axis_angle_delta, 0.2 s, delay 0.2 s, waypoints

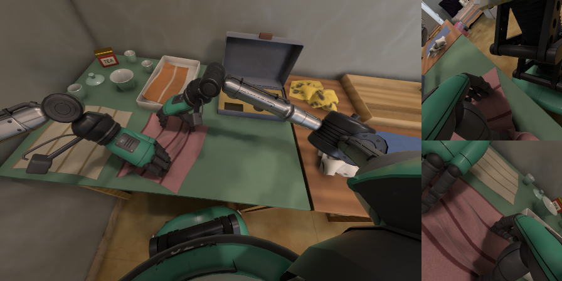R 472 -7 15, 0 0 -100, 41 91 0, 88, tips 15 -4 125, 21 98 125, 4 99 125, -12 99 122, -27 96 107. L 344 98 17, 0 0 -100, 54 84 -1, 72, tips 15 -3 125, 21 -90 125, 4 -91 125, -12 -91 122, -27 -92 108. Base. Head -15 47. Camera 175 -21 421, 47 -18 -87, -25 -97 6

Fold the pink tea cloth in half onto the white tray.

right position: 0.0 0.0 0.1; rotation: -0.81 0.58 -0.08 0.1; gripper: 6.2; thumb: 0.0 1.2 0.0; index: 0.0 -1.3 0.0; middle: 0.0 -1.2 0.0; ring: 0.0 -1.1 0.0; little: -0.1 -0.9 0.2
left position: 0.0 0.0 0.0; rotation: -0.81 0.59 0.01 0.1; gripper: 4.3; thumb: 0.1 -2.6 -0.2; index: 0.0 1.8 -0.1; middle: 0.0 1.2 0.0; ring: 0.0 1.5 0.0; little: 0.0 1.3 0.1
base: 0.0 0.1 0.0
